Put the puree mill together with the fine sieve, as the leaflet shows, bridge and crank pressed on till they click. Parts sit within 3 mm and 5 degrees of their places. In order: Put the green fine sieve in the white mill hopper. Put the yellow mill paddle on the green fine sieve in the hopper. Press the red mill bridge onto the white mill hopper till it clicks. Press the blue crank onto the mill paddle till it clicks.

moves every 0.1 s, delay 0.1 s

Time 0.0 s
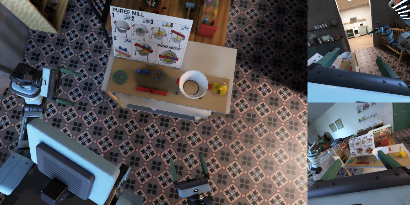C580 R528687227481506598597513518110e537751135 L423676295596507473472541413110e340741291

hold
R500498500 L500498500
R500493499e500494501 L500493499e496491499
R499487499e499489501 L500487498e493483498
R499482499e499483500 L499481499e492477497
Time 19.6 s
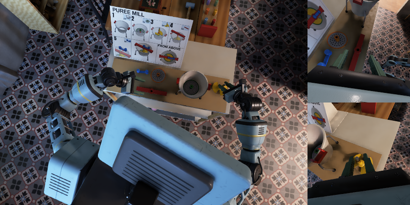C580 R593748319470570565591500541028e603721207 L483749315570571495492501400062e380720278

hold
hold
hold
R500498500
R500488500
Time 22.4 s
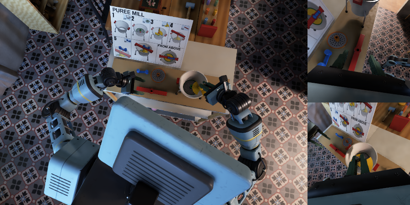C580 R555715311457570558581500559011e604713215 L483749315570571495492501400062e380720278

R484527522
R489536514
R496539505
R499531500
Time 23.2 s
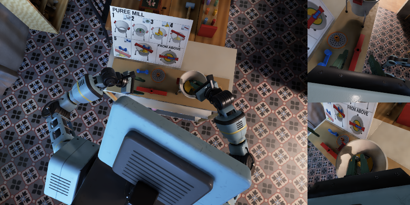C580 R550736318458570558581500559011e597721217 L483749315570571495492501400062e380720278

R500506500
hold
hold
R500501500500500500523
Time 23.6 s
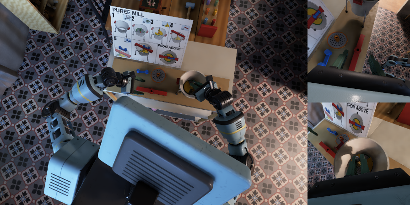C580 R550738318458570558581500559011e596722216 L483749315570571495492501400062e380720278

hold
R500500500
hold
hold
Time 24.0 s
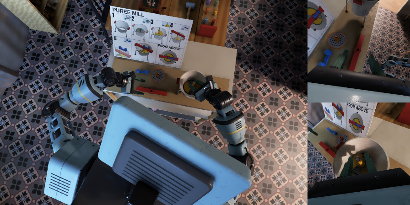C580 R550738318458570558581500559034e596722216 L483749315570571495492501400062e380720278

hold
R505490494 L506509500
R510479486 L513519499
R514472475500502500500e516495484 L517525499
R515472464499505500500e519495475 L518526499499500500500
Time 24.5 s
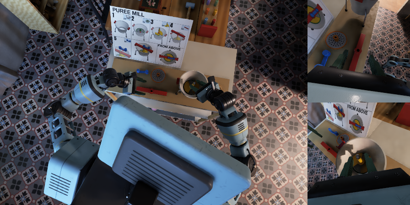C580 R552734316458570558581500559034e599721214 L486753315570571495492500400062e382723278

R514479456499510500500 L514522499
R512485452500513500500 L510515499
R509492454499513500500 L505509499
R508493460499511500500
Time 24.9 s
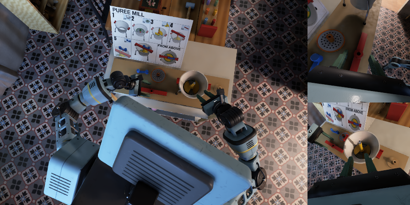C580 R557725298466570563588500548034e607719200 L492762315570571494492499400062e388728277

R506495470499508500500
R504497479499506500500
R502498489
hold
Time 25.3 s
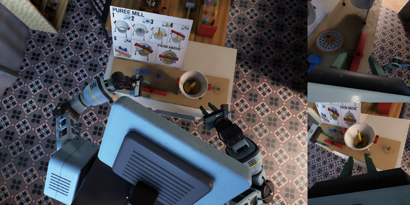C580 R560722284475571566594500535034e612717189 L492763315570571494492500400062e388728277

hold
hold
L504505499
L508509499500500500486
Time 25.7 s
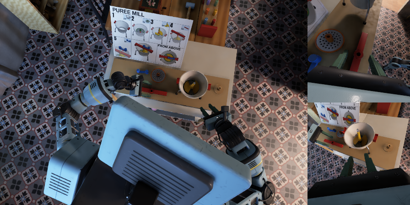C580 R560722283475571566594500535034e612717189 L492763315570571494492500400062e388728277

L509509499
L507506500
hold
L501501500
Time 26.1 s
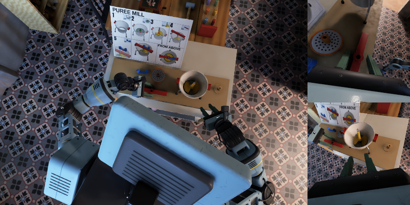C580 R560722283475571566594500535034e612717189 L495766314570571494492499400048e391730277

L500500500500500500460
L500500500500500500460
L500500500500500500465
hold
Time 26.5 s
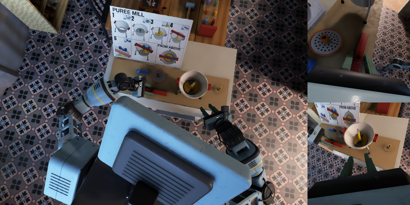C580 R560722283475571566594500535034e612717189 L496766314570571494492500400031e391730277

L501498500
L503489500
L506477499
L510464499
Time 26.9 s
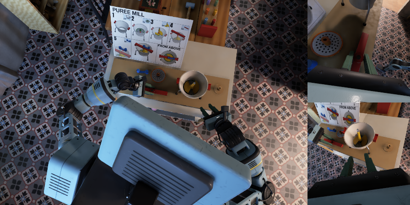C580 R560722283475571566594500535034e612717189 L497763314570571494492500400031e392730278

L513455499
L514450498
L515451497500500500500
L520453497
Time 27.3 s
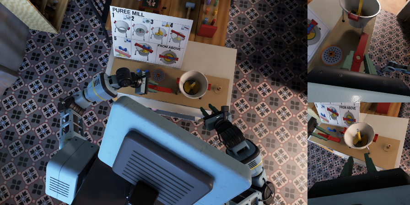C580 R560722283475571566594500535034e612717189 L502744314570571494492500400031e395725284

L526459497
L535467496
L543477496
L548488495
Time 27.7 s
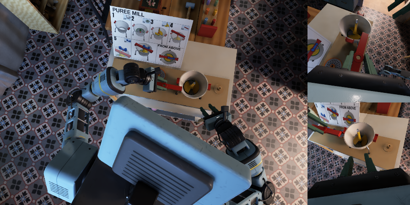C580 R560722283475571566594500535034e612717189 L515728312570571494492500400031e407720292

L549495495
L544499495
L538501496
L528501498
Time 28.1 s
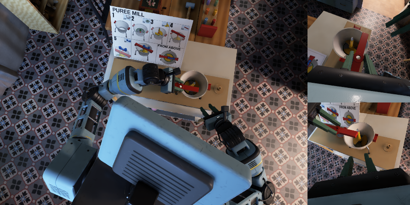C580 R560722283475571566594500535034e612717189 L535726310570571494492500400031e426718295

L519501498
L510500499
hold
hold
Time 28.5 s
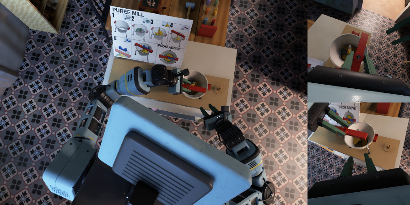C580 R560722283475571566594500535034e612717189 L542726309570571494492500400031e435717295

L500500500
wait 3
L508500506
L516501512
L520502514
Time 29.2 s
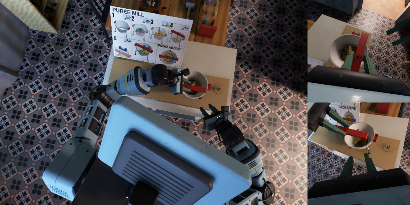C580 R560722283475571566594500535034e612717189 L543726310570571494492500400031e436717295

L519503514
L515504512
L510504508
L505506505
